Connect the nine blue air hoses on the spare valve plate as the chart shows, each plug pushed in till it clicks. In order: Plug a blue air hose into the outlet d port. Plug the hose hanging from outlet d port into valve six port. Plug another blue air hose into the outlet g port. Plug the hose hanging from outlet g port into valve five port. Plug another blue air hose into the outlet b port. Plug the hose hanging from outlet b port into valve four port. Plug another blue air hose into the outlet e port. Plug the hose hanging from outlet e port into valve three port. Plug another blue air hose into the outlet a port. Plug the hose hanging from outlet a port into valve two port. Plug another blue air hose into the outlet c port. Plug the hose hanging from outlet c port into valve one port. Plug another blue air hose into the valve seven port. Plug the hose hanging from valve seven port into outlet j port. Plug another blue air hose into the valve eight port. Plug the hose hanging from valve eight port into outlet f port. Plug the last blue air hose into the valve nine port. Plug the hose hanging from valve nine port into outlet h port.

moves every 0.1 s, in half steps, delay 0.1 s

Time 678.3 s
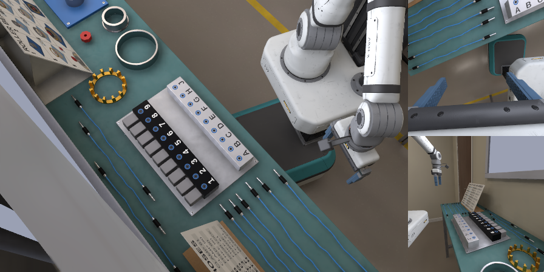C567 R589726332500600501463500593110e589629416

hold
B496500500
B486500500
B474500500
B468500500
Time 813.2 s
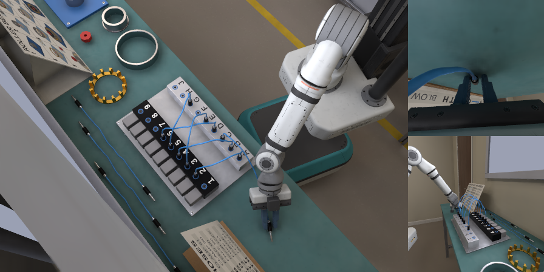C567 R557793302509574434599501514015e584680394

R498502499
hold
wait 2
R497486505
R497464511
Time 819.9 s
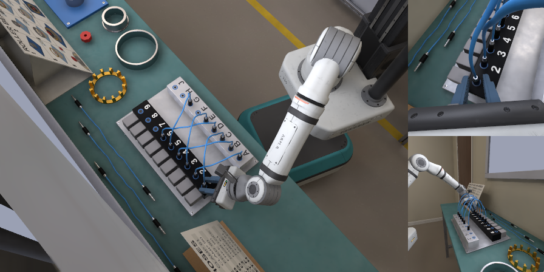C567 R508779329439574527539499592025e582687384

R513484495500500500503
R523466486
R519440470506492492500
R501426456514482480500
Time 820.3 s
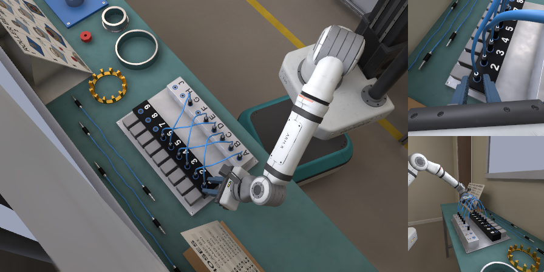C567 R511774327439575527538499592028e583686384

R466418453519468470500
R434424465524458463500
R402448504527450460500
R388474538527444458500
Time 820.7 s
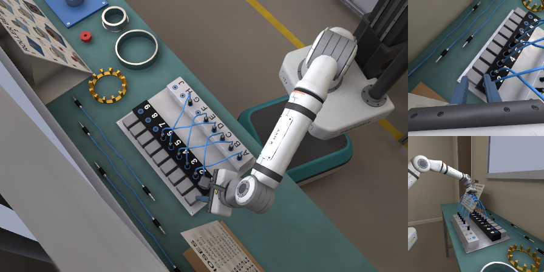C567 R499758320452584524508476597028e576691383

R384490564525438459500
R386496572523432461500
R389500575524426465500
R387500576525424469500
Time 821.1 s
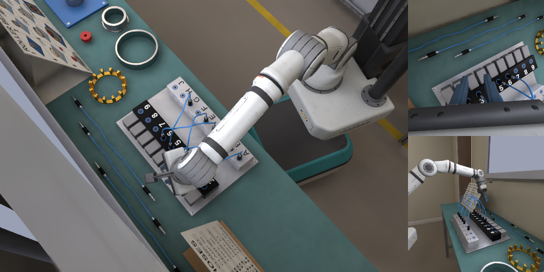C567 R478757332466592521463466586028e564695387

R387500576526420473500
R385502574530418478500
R386502578533418484500
R386508580538420488500
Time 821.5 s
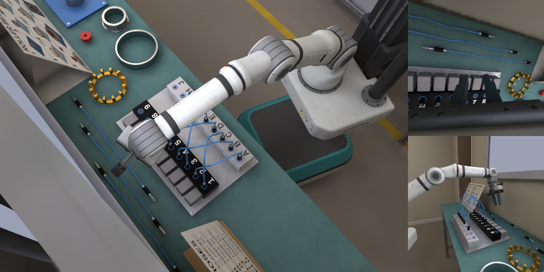C567 R455757347472594521418465545028e548706391

R390518587545422491500
R397530592552424493500
R407544598557430496500
R418552599559434498500
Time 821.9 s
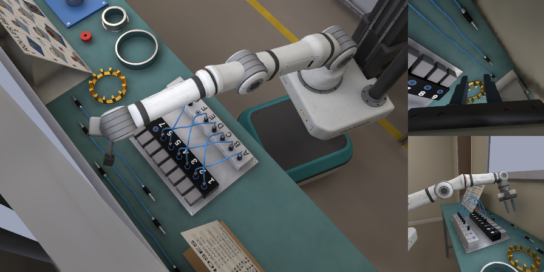C567 R433761366464587533407468484028e534725393

R426560599561442495500
R430564598561450495500
R437566586552460495500
R448558573542470496500
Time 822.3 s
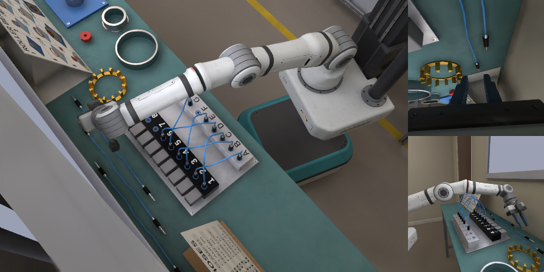C567 R418774386451572549421488440028e530726399

R461550549526482498500
R472542530513492501500
R486522512504498501500
R497506505
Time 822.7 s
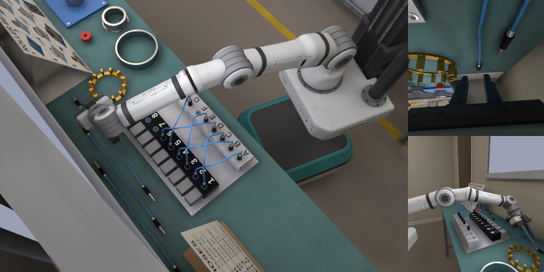C567 R410784396447565555428500430028e525734402

hold
hold
R493506504500496500500
R484516508500492500500
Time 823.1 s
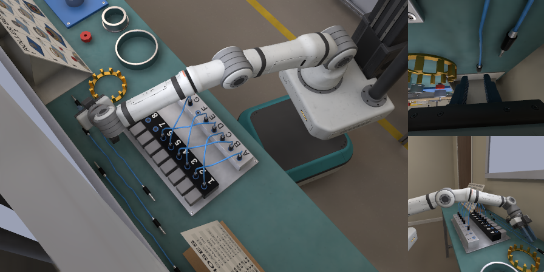C567 R410784396447564555428500430028e525734402

R477524514500486502500
R473528515500482502500
R473526515
R475526516
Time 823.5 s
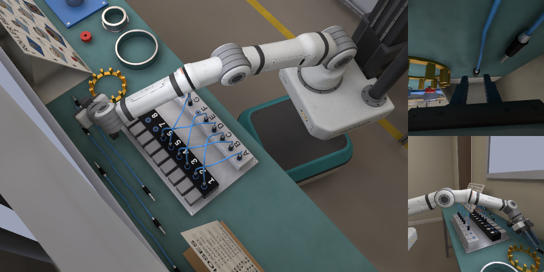C567 R405789399441564549436500424028e524734404

R483522513500498500500
R490512511
hold
R498502500
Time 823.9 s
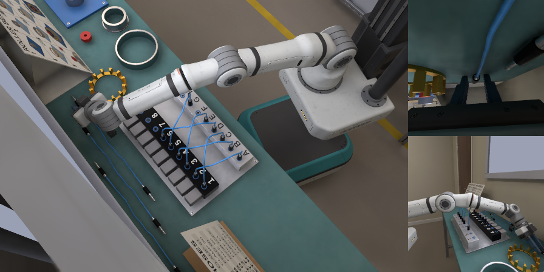C567 R402793401441564549436500423028e522739406

hold
hold
R500502500500500500472
hold
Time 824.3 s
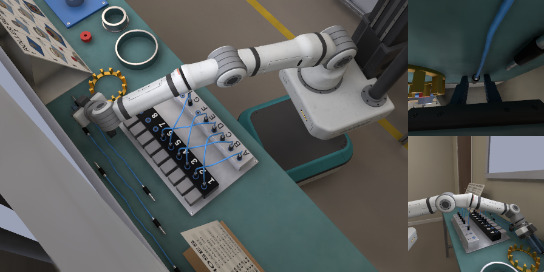C567 R402793401441564549436500423028e522739406

hold
hold
hold
hold
hold
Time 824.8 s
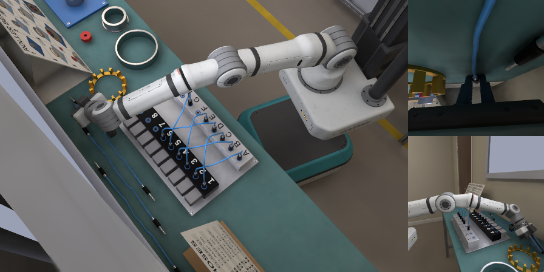C567 R402793401441564549436500423013e522739406

hold
R505484495
R514468488497500497500
R536456481483500480500
R558458477467500459500
R580458472454500441500
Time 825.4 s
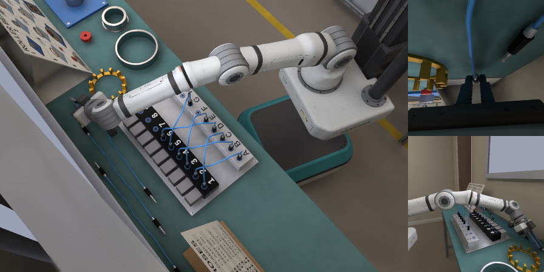C567 R405788399444569546436500423013e524734406

R596460464447500435500
R613456457447498435500
R627452454450496440500
R635448454458496447500
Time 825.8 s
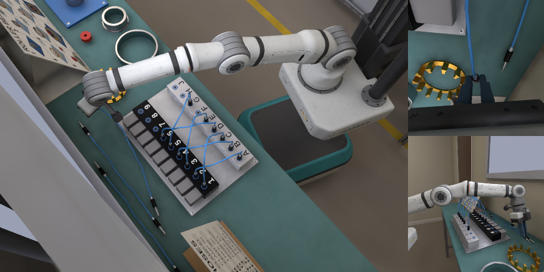C567 R423780392479596518436500423013e524728411

R635448454461498450500
R631450455457498445500
R626454458451498438500
R611464464451498436500
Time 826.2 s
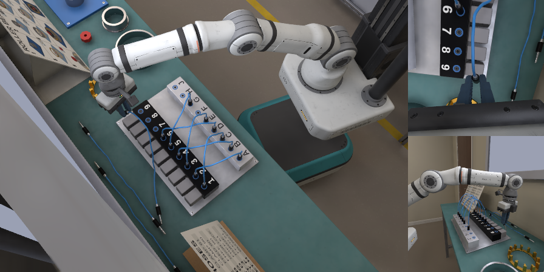C567 R450770382514598488438500422013e531711416

R593478468457498443500
R559502481470498462500
R529522491485500481500
R510520498494500493500
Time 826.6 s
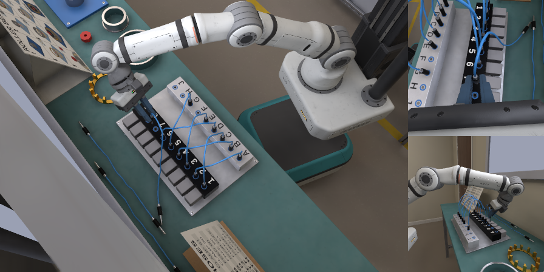C567 R469766376549578462439500421013e530710421

hold
hold
hold
R496508499499500496500
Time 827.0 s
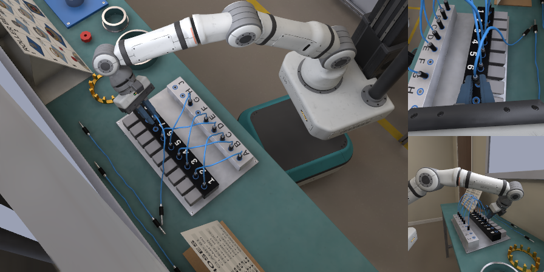C567 R470768375550577461438500421013e530710421

R495514497499500494500
R495516497
R498510499
R500510500
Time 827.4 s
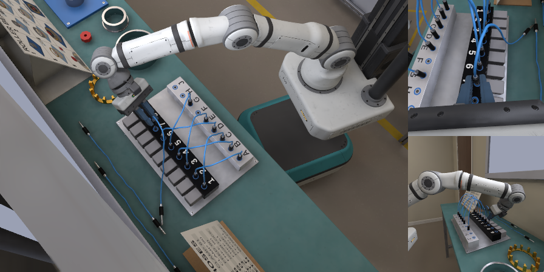C567 R469770375552575460438501421013e528714421

R500514500
R500516500
R502516500
hold
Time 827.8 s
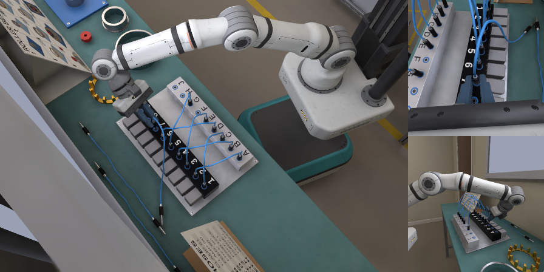C567 R469773375552575460438501421013e528715421

hold
hold
hold
R500510500
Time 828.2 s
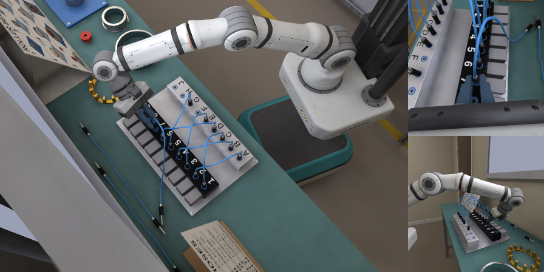C567 R469774375552575460438501421013e528715420

R500520500
R500526500
R500528500
R500530500
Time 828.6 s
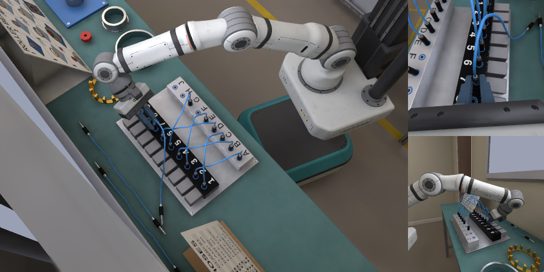C567 R469777375552575460438500421013e527715420

R500534500
R500526500
R498516500
R498508500
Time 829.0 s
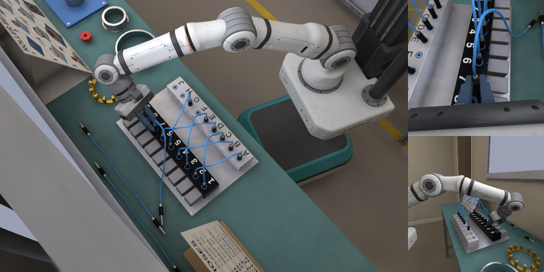C567 R469779375552575459438500421013e527716420

R498498500
R498496500
hold
hold
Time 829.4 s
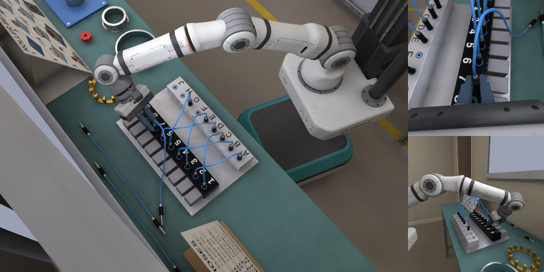C567 R469779375552575460439501421013e527716420

R498496500500500500514
R498496500500500500512
hold
hold
hold
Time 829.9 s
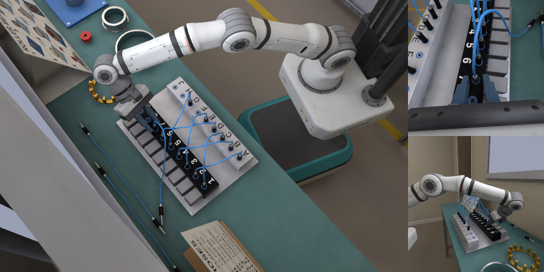C567 R469779375552575460439501421025e527716420

hold
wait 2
R492484508
R481466515502504500500
R477446514513522493500
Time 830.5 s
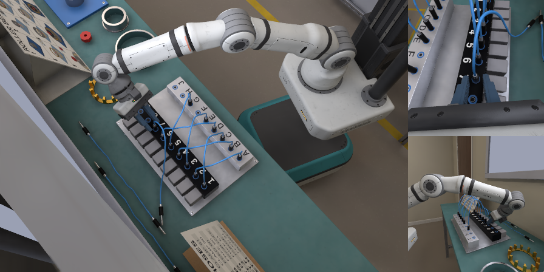C567 R468777376552575460438501421025e527717420

R483432504525544485500
R493428487534562479500
R502434475537572474500
R506450459538578470500
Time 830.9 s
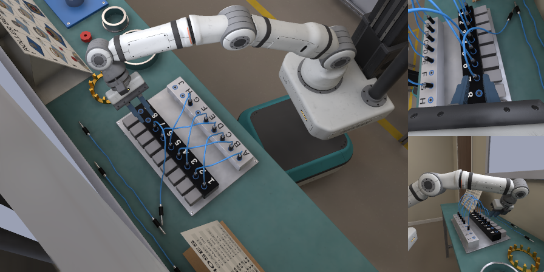C567 R465764375547578458417522448025e527715422

R510464450535580468500
R511478446533580469500
R513486445533578467500
R511492446531580466500
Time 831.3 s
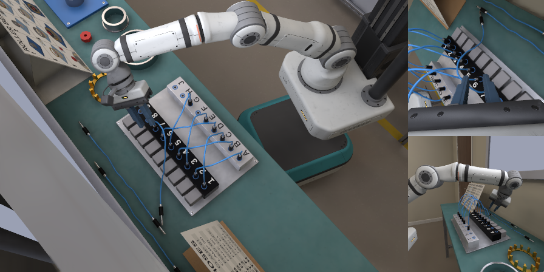C567 R466757365539579454412547507025e532708419

R511498446529580466500
R512500450529582466500
R510504450526582465500
R510510450524582463500
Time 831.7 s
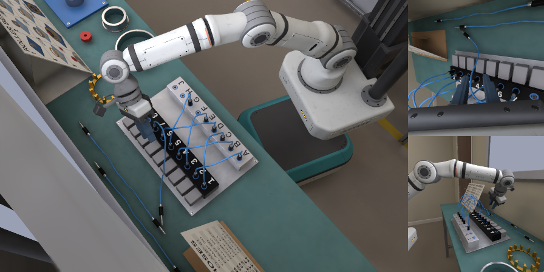C567 R469757354531581450446558561025e537703415

R510512450519582462500
R510516450519582460500
R511520452517582461500
R509524452515580459500
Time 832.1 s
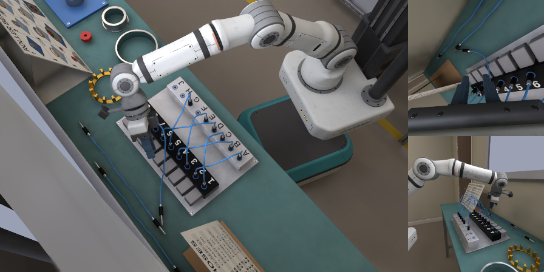C567 R471760344523581446505554584025e541699412

R509526452513582460500
R509532452512582458500
R511536452510582456500
R511540452505580455500
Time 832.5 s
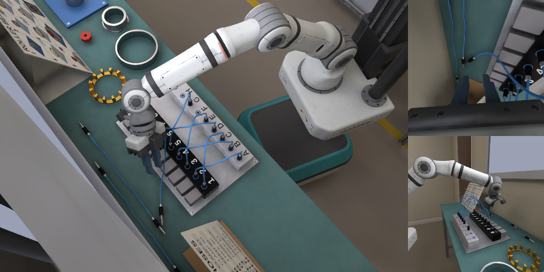C567 R473766334515581443565535568025e545697408

R509546452503580456500
R510550450504576458500
R509550452503566462500
R507548461500542475500
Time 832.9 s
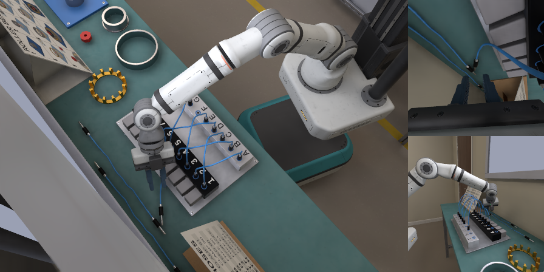C567 R475776324507579440597508522025e546698404

R502542477499520488500
R501524487
R501508496500502500500
hold
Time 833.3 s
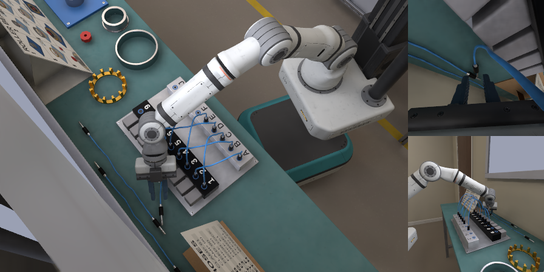C567 R475783319505579439600500508025e546701401

hold
R502514491500498500500
R501530481500496500500
R503542470
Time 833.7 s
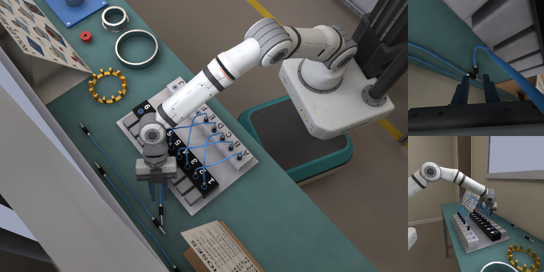C567 R476785318506579439600500509025e545701400

R503544470
R504536474
R501526481
R502510491
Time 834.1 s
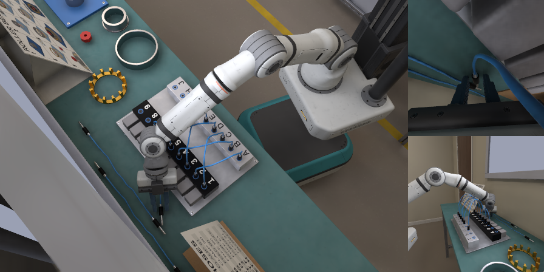C567 R476793313506579439600500510025e543707396

hold
R502502500500498500476
hold
hold
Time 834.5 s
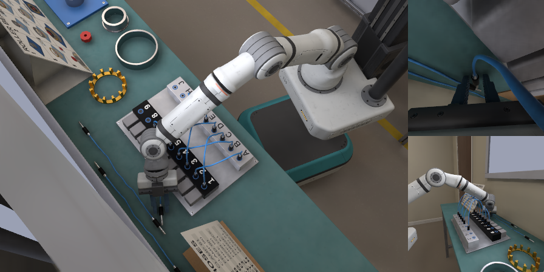C567 R476793312507579439599500510020e543708395

hold
hold
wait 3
R498484509500500502500
R495462520499498504500
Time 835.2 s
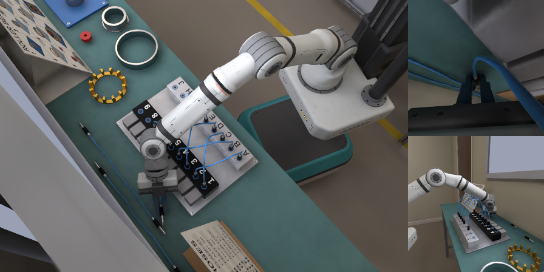C567 R476793312507579439599500511013e543708395

R489432540500490515500
R486414559499480527500
R480400575500470539500
R476394586502464549500
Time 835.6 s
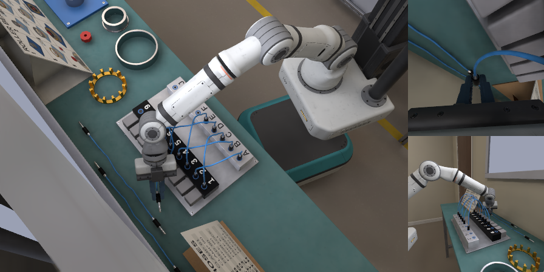C567 R474779321502579438597513520013e546700401

R475390589505458554500
R477392588506456558500
R475392591509452562500
R477396597510450565500
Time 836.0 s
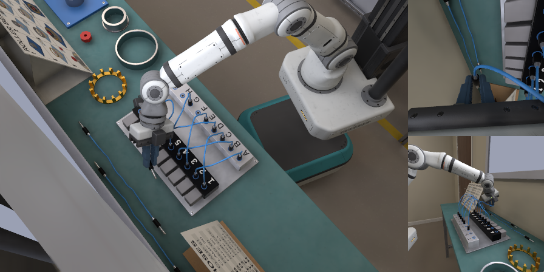C567 R469757340489579439575547547013e555687413

R482410608515448566500
R488428618517448568500
R495454629521450569500
R503474637523450568500
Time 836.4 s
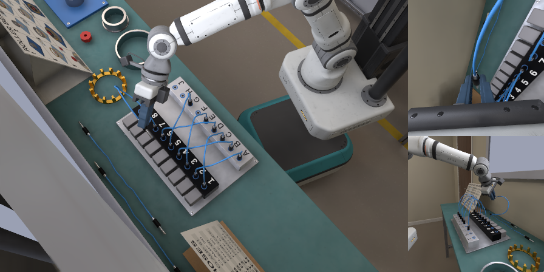C567 R465740362474576440524565572013e566676425

R510490640527452567500
R514502639529454565500
R523520632530458561500
R533540624529460559500
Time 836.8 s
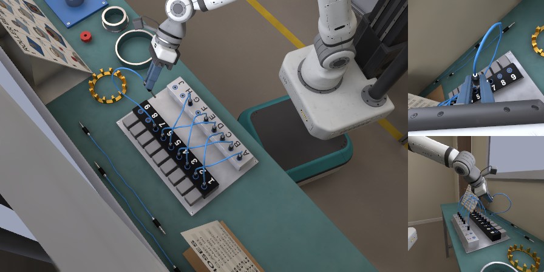C567 R468739394457569442464545582013e581668438

R545564596530464552500
R554582567528470547500
R556592544524474539500
R552592534521478534500
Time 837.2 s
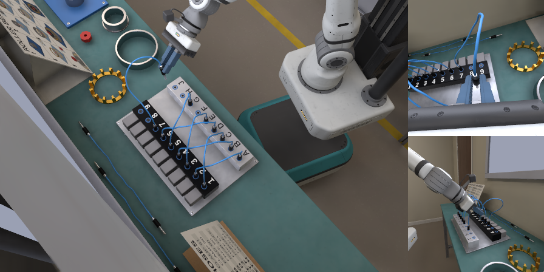C567 R479754410447564444436514576013e588666442

R534580522516486525500
R516562508510492514500
R504536501505496505500
R502514501
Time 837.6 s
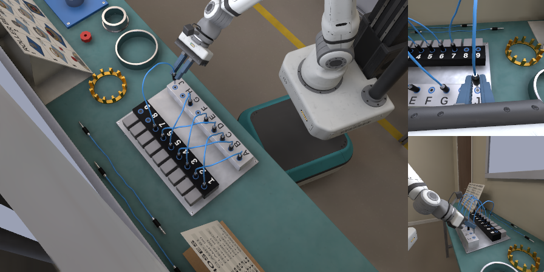C567 R484767413444561445430500572013e585667443

hold
R500500500
hold
hold
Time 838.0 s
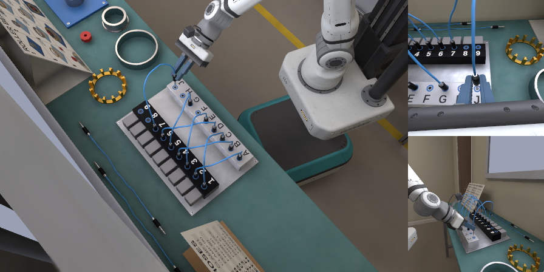C567 R484768413444562445430500571013e584667443

hold
R500506498498500499500
R499514496
R500516498
R500512498
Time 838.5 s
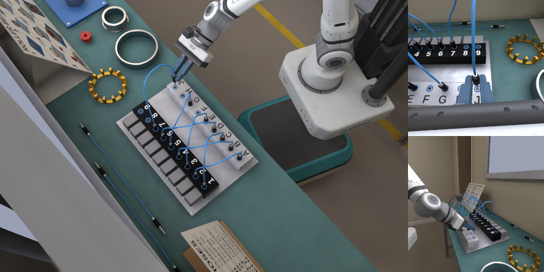C567 R484769413444562444430501571013e583667443

R500510500
R500512500
R500516500
R500516500
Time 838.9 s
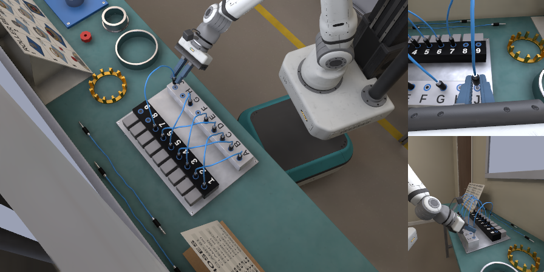C567 R484772412444562444430501571013e581668443

R500512500
hold
hold
R500510500
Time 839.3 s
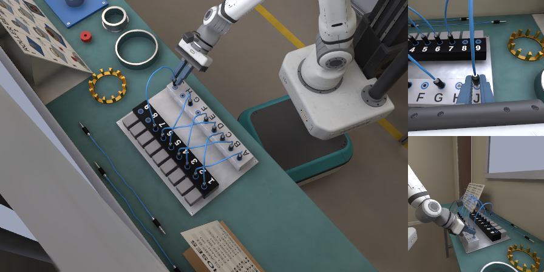C567 R484774412444561444430501571013e579669443

R500520500
R500526500
R500528500
R500530500
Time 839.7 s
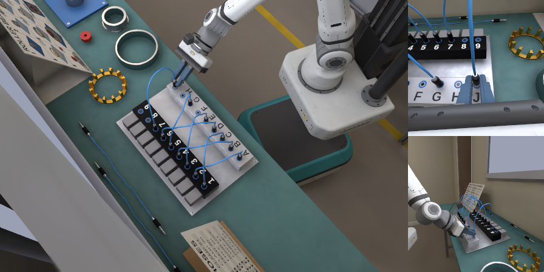C567 R484776413444561444430501571013e577669443

R500534500
R500526500
R500516500
R500506500
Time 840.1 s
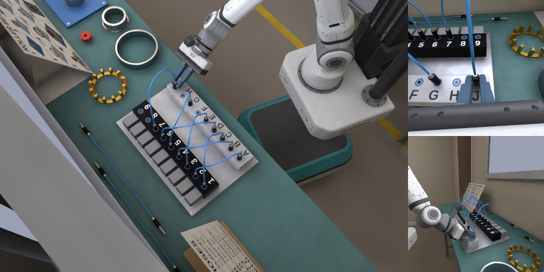C567 R484779412443560444430501571013e574671443

R500498500
R500496500
hold
hold
